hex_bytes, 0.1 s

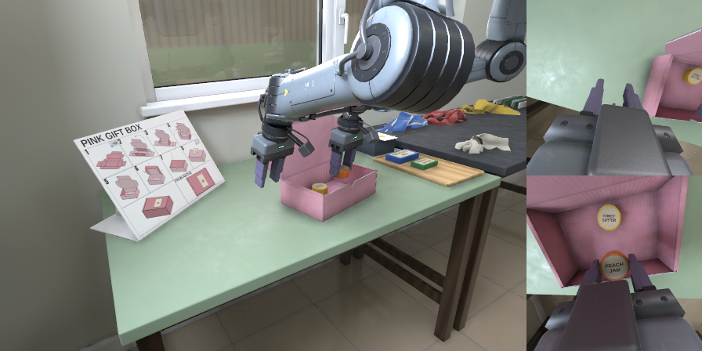R 212 337 868, -11 99 13, 77 0 64, 51. L -6 300 729, -20 95 24, 78 0 62, 38. Base. Camera 446, -2 37 93, 100 6 0

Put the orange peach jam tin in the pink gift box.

7D77F28F98008008007D0800800800800800800996800800800
